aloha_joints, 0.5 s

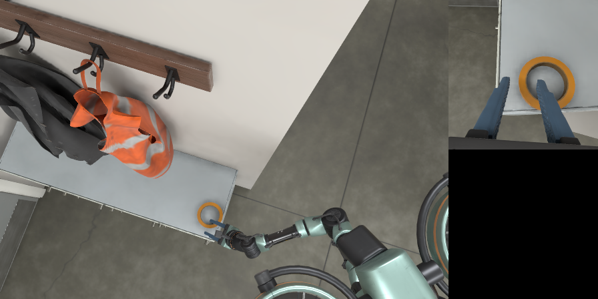R joints 28 45 -115 94 4 -50 -117, 432 310 52, 52 41 -75, 62 -78 0, 40. Torso joints 533. Camera 397 261 1689, 17 -9 -98, -45 -89 0
[0.487, 0.780, -2.008, 1.633, 0.061, -0.865, -2.040, 0.50, 0.533]

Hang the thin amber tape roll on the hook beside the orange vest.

[0.427, 0.761, -1.972, 1.537, 0.055, -0.818, -2.035, 0.50, 0.533]
